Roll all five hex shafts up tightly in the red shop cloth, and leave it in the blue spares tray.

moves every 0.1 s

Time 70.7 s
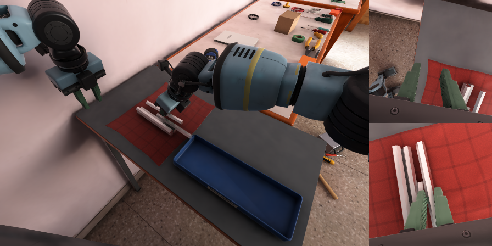C550 R482602352463588529560500580013e565540292 L432583341489599508560500580031e380526286 E508550

R504508510
R502509505
R501506501
R500502500
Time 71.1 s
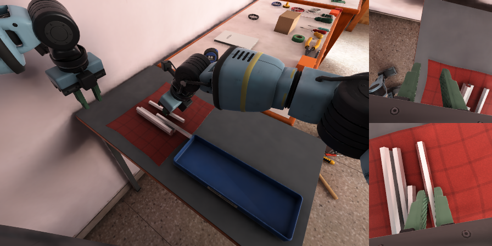C550 R484605354463588529560500580013e564542292 L432583341489599508560500580031e380526285 E508550

R500501500
hold
hold
R500500500499500500510
R500500500499500500506
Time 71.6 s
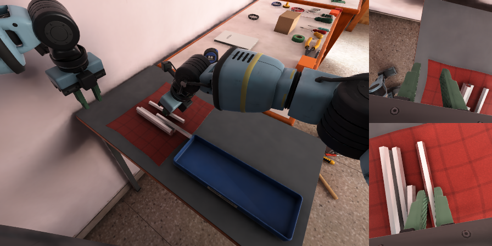C550 R484605355463588528560500580018e564543292 L432583341489599508560500580031e380526286 E508550

R500500500500500500500
R500492500
R501482499500500499504
R507476490497500496500
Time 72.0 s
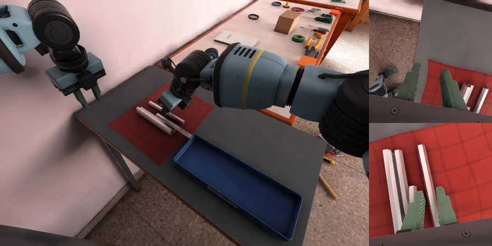C550 R484601354463588528560500580023e564541292 L432583341489599508560500580031e380526285 E508550

R516477478493500492504
R524485467492500490500
R528497460493500491500
R526504463494500493500e525487495
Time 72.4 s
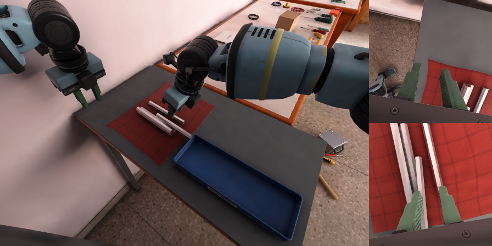C550 R493595342474595520561500580027e572532291 L432583341489599508560500580031e380526286 E508550

R520505473495500494500e515488496
R511503484e507493498
R504501494499500499503e504498499
Re501501500
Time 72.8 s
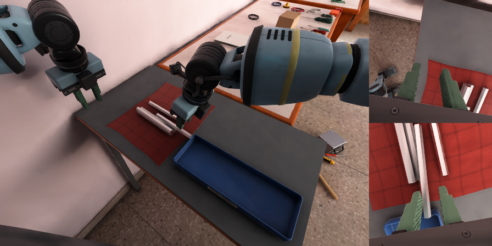C550 R498596334479596516561500579029e577529290 L432583341489599508560500580031e380526286 E508550

hold
R500500500
hold
hold
R498502497497503496500
